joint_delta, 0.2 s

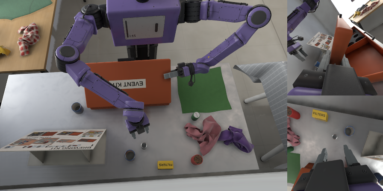R joints 103 21 72 79 -61 -80 60, 610 -58 201, 23 8 -97, 34 -94 0, 55. L joints 129 61 -2 136 -146 50 -59, 297 106 175, 14 -98 -12, -63 1 -77, 34. Torso joints 837. Base. Camera 817 -49 1111, -40 2 -92, 8 100 -1

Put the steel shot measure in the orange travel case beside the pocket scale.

R455481489470456543483500 L499499501499499502501499 B500500500
